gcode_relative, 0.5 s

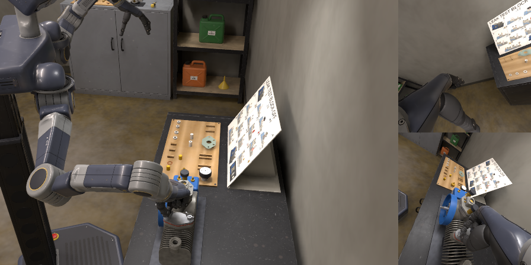R 339 -584 149, 0 0 -100, 73 68 0, 0, tips 14 42 121, 17 54 122, 6 43 70, -10 40 62, -21 39 56. L 423 298 359, 0 0 -100, -100 0 0, 96, tips 15 12 123, 21 -106 124, 4 -106 125, -13 -107 122, -28 -104 102. Base. Camera 155 -1294 887, 29 79 -55, 95 -32 4

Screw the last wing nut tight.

T1 G91 G1 X0.5 Y1.0 Z0.1 A-0.3 B0.1 C-51.6 S0.0
T1 M100 (thumb) -2.5 -13.6 5.4
T1 M100 (index) -2.6 14.6 6.3
T1 M100 (middle) 0.1 0.1 -4.0
T1 M100 (ring) 0.1 0.5 -2.6
T1 M100 (little) 0.3 0.4 -2.9
T2 G91 G1 X0.1 Y0.8 Z-0.2
